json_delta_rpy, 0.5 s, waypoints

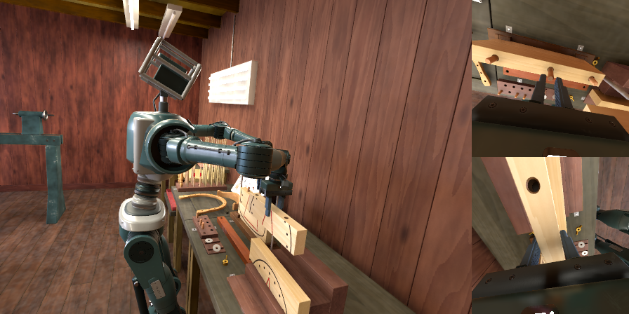R 415 -275 279, 0 0 -100, -100 -2 0, 38. L 509 36 266, 0 0 -100, 1 -100 0, 18. Base. Camera -55 -1059 653, 35 92 -19, 94 -34 8

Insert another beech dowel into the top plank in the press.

{"right": {"position": {"x": -0.1, "y": 0.4, "z": 1.1}, "grip": 0.00}, "left": {"position": {"x": 0.2, "y": 0.1, "z": 0.4}, "grip": 0.00}}
